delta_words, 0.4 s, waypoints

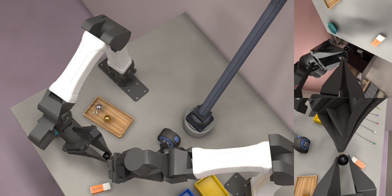R -14 1195 414, 64 66 -40, -46 -10 -88, 24. L 10 1178 403, -76 59 29, 12 56 -82, 2. Camera 2140, 8 89 45, 100 -9 0

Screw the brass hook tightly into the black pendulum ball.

R down 1 tipaway 0 close 10 L left 1 down 1 away 1 tipnear 27 cw 21 tipleft 11 close 2
